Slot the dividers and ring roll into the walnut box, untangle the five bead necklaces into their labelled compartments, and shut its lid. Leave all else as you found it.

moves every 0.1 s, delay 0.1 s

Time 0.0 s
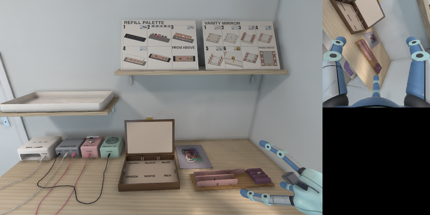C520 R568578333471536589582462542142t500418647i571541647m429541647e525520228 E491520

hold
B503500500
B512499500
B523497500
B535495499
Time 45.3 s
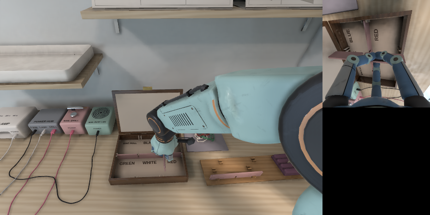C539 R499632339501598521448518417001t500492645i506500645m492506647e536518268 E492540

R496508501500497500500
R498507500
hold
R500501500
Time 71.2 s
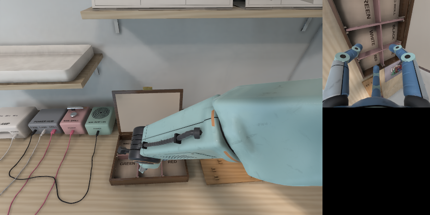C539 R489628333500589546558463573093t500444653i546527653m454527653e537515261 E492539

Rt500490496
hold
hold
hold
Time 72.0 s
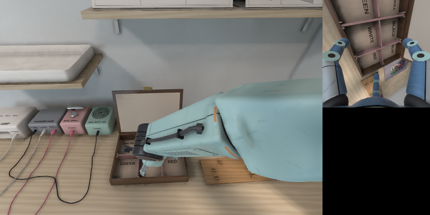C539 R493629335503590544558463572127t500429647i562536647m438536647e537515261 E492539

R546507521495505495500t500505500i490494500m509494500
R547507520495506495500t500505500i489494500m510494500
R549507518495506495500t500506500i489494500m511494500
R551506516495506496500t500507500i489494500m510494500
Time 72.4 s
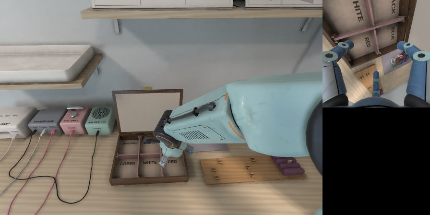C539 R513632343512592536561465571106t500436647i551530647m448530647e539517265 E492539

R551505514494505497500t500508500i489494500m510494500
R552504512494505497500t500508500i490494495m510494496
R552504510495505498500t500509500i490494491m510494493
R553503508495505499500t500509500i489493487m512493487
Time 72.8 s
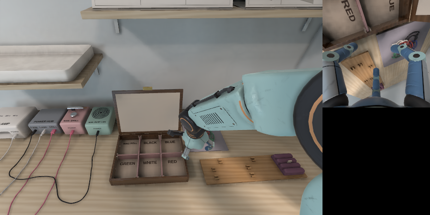C539 R536634349518595526565468569080t500445647i538522645m460523646e542518270 E492539

R553502506495505499500t500510498i490494491m511494490
R554501504496505499500t500512492i490495495m510495493
R554500501497504500500t500512489i491495498m509495497
R554500499497504501500t500512489i490494499m511494499
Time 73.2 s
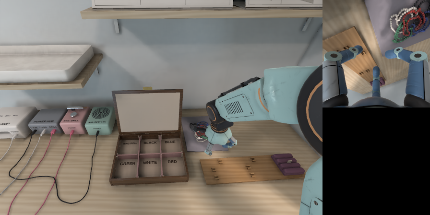C539 R559636352520596518570473566051t500458644i525514633m474515634e547520274 E492540

R553500498497504501500t500510493i495497500m504497500
R553499496498504501500t500508497i496497500m504497500
R553498494499504502500t500506499m503498500
R553498492500504502500t500505500
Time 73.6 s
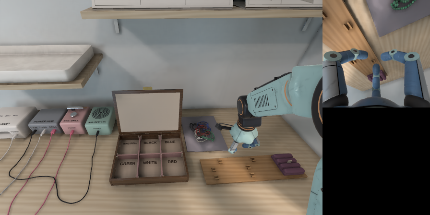C539 R583636351518598513575478563029t500472633i517510633m482510633e554521277 E492540

R553497490500503502500t500504500
R552497488501503501500t500506500
R552495486502503501500t500506500
R550494485502503501500t500503499i496498498m504498498
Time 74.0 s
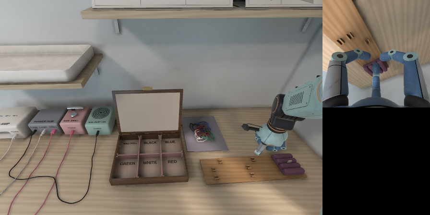C539 R606634346515598513579481559022t500478633i516509633m485508633e562523277 E492540

R551495484501502502500t500502500i499500500m500501500
R548498484499502504500i500501500m499501500
R534503489495502506500
R518507495491501507500
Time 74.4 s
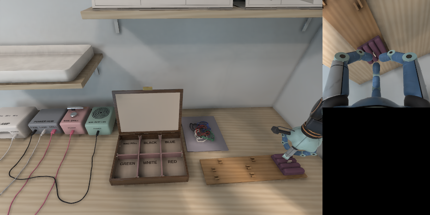C539 R628632340511599513581484556017t500482633i514508632m486508632e571525278 E492539

R508508499491501506500
R503507500494500504500
R500504500496500502500
R500502500498500502500
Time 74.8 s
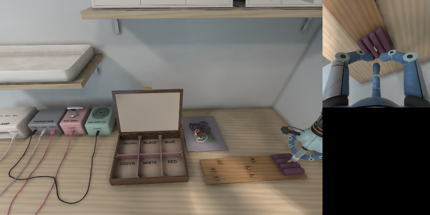C540 R633635338502600502583497556019t500483633i515509632m485509632e579531283 E492540

R500501501499500501500
hold
hold
hold
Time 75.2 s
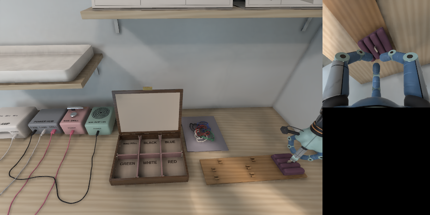C539 R632636338500600500583500556019t500483633i515509632m485509632e580532284 E492539

hold
R499510500
R498520500
R499522500
R500519500
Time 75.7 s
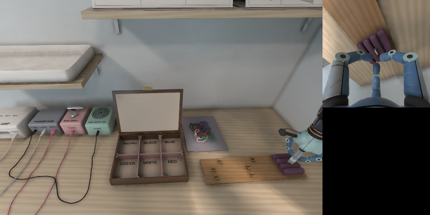C539 R632640338500600500583500556019t500483633i515509632m485509632e581533285 E492539

R499514500
R499509500
R500504500
R500502500
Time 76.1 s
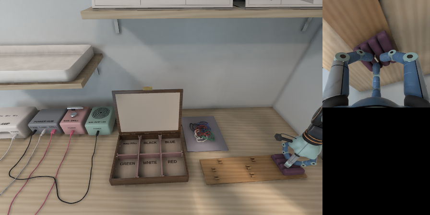C539 R632647338500600500583500556019t500483633i515509632m485509632e582535287 E492540

Rt500505500i496497500m504497500
hold
hold
Rt500499500i496498500m504498500
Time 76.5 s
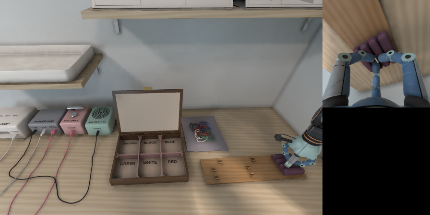C539 R632647338500600500583500556011t500487632i512507632m488507632e582536287 E492540

Ri496498501m504498501
Ri496498501m501499501
Rt500501500i499500499m501500499
Rt500504498i496498496m505498496
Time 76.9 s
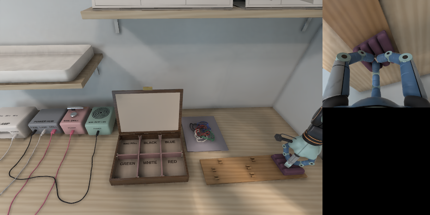C539 R632647338500600500583500556008t500485632i509505633m490505633e582535287 E492539

Rt500507496i492496493m509496493
R500501500t500507496i491495493m510495493
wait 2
R500491500
R499480500m510494493
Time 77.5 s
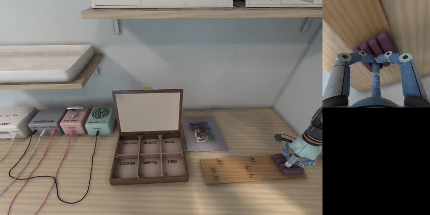C539 R632647338500600500583500556007t500487632i508505631m490506632e582536287 E492539

R494468501
R487462502
R471473504
R456488506
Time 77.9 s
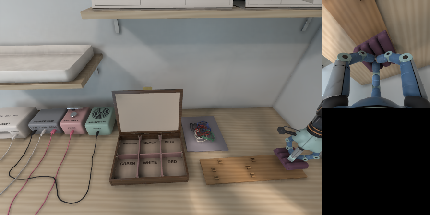C539 R629635339500600500583500556006t500487632i508505631m490505632e577530283 E492539

R449497507
R448498508500501500500
R448498507
R449498507
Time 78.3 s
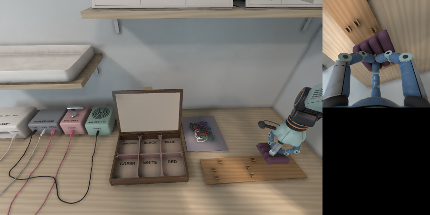C539 R608631341501600500583499556005t500488631i509504631m491504631e566525280 E492540

R449499507i490497494m509497494
R449499507
R449498507
R449498507500501501500
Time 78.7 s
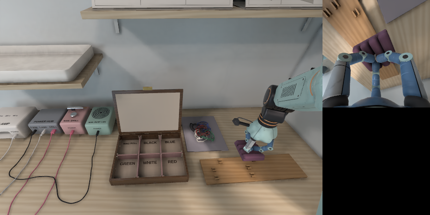C539 R585631344501600500583499555005t500488632i510504631m491504632e558522277 E492540

R448499507
R449499507i489498494
R449499507
R448500507
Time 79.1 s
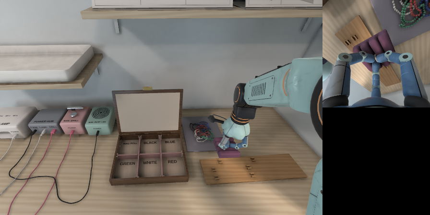C539 R563630347501600500584499554005t500488632i509504632m491504632e551521276 E492539

R447500507
R448500507
R449500507
R449501507500501501500
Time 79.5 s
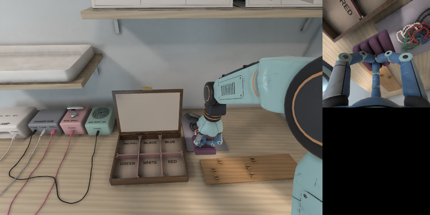C539 R540630350501600500584499554005t500489631i509504632m491504632e545522277 E492539

R449501507
R449502507
R448502507
R448502507
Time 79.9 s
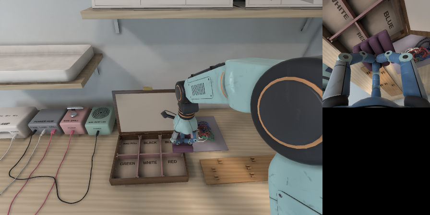C539 R517630353501600500584499554005t500489631i509504632m491504632e538525282 E492540

R449502507t500505496i489499494m510498493
R448501507
R449501507
R449502507501501501500
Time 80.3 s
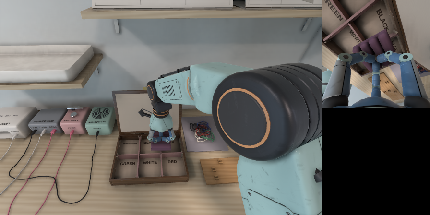C539 R495631356501600499584500554005t500489631i509505632m492505632e529531287 E492539

R449503507
R450502506
R454502506
R461502505
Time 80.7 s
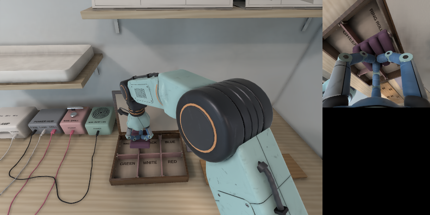C539 R472632360501600500585499553005t500489631i509505632m492505632e518540292 E492539

R474505504
R485508502
R494509501
R498507500
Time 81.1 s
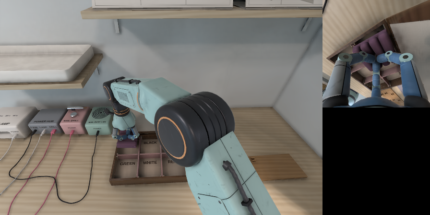C539 R460634361500600500585500553005t500489631i509505632m492505632e510548295 E492539

R500504500
R500501500
Rt500504497
hold
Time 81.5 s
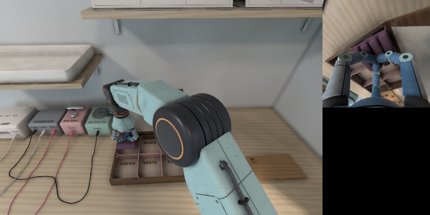C539 R459636361500600500585500553005t500489631i509505632m492505632e510548296 E492539

Ri488499493
Rm510497492
hold
hold
R503504498502498499500
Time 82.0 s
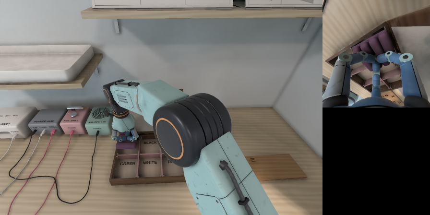C539 R459636361500600500585500553005t500489631i509505632m492505632e510548296 E492539

R505509495504496499500t501503497
R504515496503497499500
R502519498
R500520500
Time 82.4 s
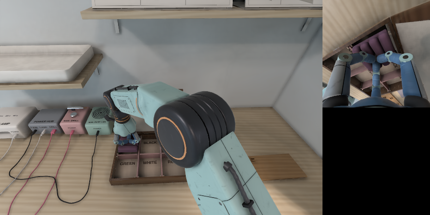C539 R461641360502600504583496556005t500489631i509505632m492505632e510547295 E492539

R500518500t501503498
R500513500
R500508499
R500504500t501503498
